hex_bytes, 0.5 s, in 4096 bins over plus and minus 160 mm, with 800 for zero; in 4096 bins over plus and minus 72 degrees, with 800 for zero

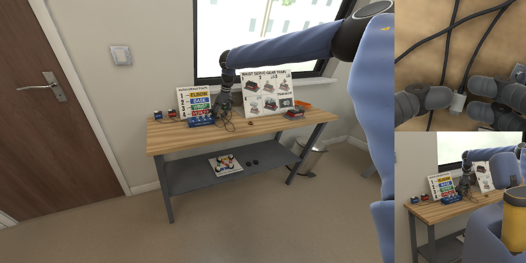R 151 391 801, -8 99 9, -86 -2 -51, 14, tips 0 -19 158, 15 17 160, -15 18 160. Base. Head -2 32. Camera 397, 0 54 84, 100 0 0

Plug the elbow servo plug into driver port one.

7FC8068047F77FB801F7A8008348098007C27FA8007CF80C800800800800800
